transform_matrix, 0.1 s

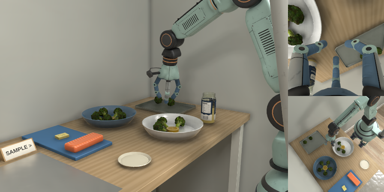R 468 -76 952, 17 -11 -98, 55 -81 19, 49, tips 0 -33 147, 28 16 147, -28 16 147. Base. Camera -208 927 1238, 61 -76 -23, -78 -62 -1
matrix: 0.815 0.553 0.173 0.468 0.574 -0.811 -0.114 -0.076 0.077 0.192 -0.978 0.952; gripper: 0.049; thumb: 0.000 -0.033 0.147; index: 0.028 0.016 0.147; middle: -0.028 0.016 0.147
base: 0.000 0.000 0.000

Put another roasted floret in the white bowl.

matrix: 0.913 0.341 0.221 0.490 0.368 -0.925 -0.090 -0.121 0.174 0.164 -0.971 0.949; index: 0.029 0.016 0.146
